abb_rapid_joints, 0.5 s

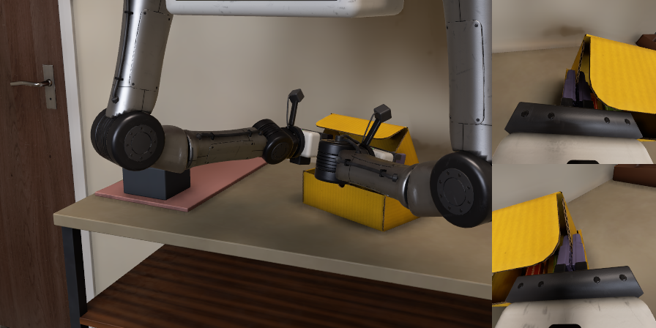R joints -3 12 -60 99 -77 -81 93, 353 -66 135, 92 -35 -17, -36 -93 -3, 2. L joints -19 7 -17 105 -21 -6 23, 418 123 137, 95 -28 -17, -28 -96 2, 2. Torso joints 567. Base. Camera -752 -427 451, 80 53 -27, 55 -84 0
T_ROB_R: MoveAbsJ [-3.3,12.3,-60.1,99.3,-77.2,-80.8,93.0], vmax, fine, tool0;
T_ROB_R: g_MoveTo 2.1;
T_ROB_L: MoveAbsJ [-18.5,7.5,-17.4,105.5,-20.8,-5.6,23.5], vmax, fine, tool0;
T_ROB_L: g_MoveTo 2.2;
Set_torso [567.1];
Set_base [0.0,0.0,0.0];

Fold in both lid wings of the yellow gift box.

T_ROB_R: MoveAbsJ [-2.8,11.9,-62.0,93.9,-84.0,-82.1,99.3], vmax, fine, tool0;
T_ROB_R: g_MoveTo 18.0;
T_ROB_L: MoveAbsJ [-20.1,3.8,-13.5,100.6,-22.2,6.2,22.8], vmax, fine, tool0;
T_ROB_L: g_MoveTo 0.0;
Set_base [0.0,-0.1,0.0];
